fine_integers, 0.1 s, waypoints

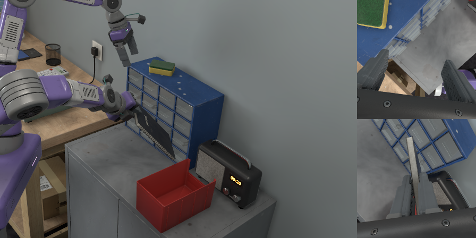R 473 174 1222, 39 72 -58, 73 15 67, 13. L 418 445 1293, 36 4 -93, -17 -98 -11, 84. Camera 596 -1124 2013, 2 85 -53, 99 4 10
47283,17385,122195,-14365,-23469,-14124,1254,41779,44465,129341,-30026,2874,-5461,8392

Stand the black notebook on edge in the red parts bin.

50303,17023,124695,-18608,-21799,-13748,0,41627,44491,129272,-30050,2916,-5415,8295
